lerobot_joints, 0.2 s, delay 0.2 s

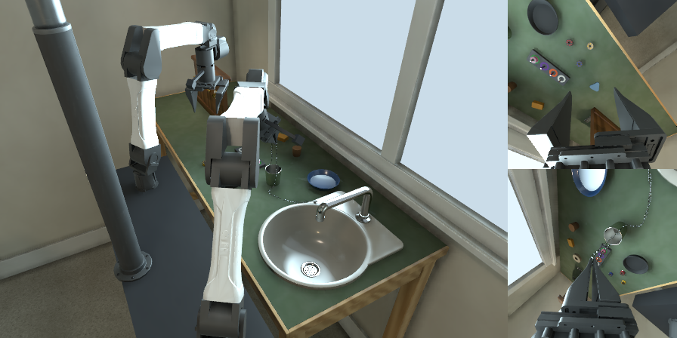R joints 55 40 55 46 93 -56, 425 142 990, 40 47 -79, -82 -21 -54, 3. L joints -28 12 86 83 90 24, 317 419 1002, -1 0 -100, -79 61 1, 75. Camera -31 -626 1538, 36 72 -59, 89 -46 -2
{"right_j1.pos": 55.1, "right_j2.pos": 40.5, "right_j3.pos": 55.3, "right_j4.pos": 46.1, "right_j5.pos": 93.1, "right_j6.pos": -56.4, "right_grip.pos": 4, "left_j1.pos": -28.4, "left_j2.pos": 11.7, "left_j3.pos": 85.8, "left_j4.pos": 82.8, "left_j5.pos": 90.3, "left_j6.pos": 24.3, "left_grip.pos": 100}

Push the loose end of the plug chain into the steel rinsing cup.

{"right_j1.pos": 54.5, "right_j2.pos": 43.9, "right_j3.pos": 55.6, "right_j4.pos": 43.5, "right_j5.pos": 92.6, "right_j6.pos": -56.8, "right_grip.pos": 1, "left_j1.pos": -28.4, "left_j2.pos": 11.7, "left_j3.pos": 85.8, "left_j4.pos": 82.8, "left_j5.pos": 90.3, "left_j6.pos": 24.3, "left_grip.pos": 100}
